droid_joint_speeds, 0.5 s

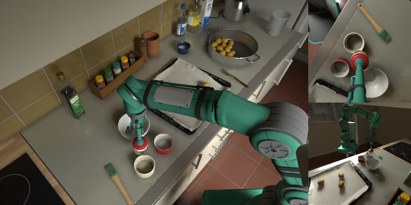R joints -59 5 24 78 -25 85 34, 334 451 1051, 1 0 -100, 0 100 0, 0. Torso joints 533. Camera -111 400 1845, 63 -1 -77, -3 -100 -1

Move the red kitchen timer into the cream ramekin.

[-0.15, -0.21, 0.12, 0.24, 0.07, -0.18, 0.22, 1.00, 0.000]
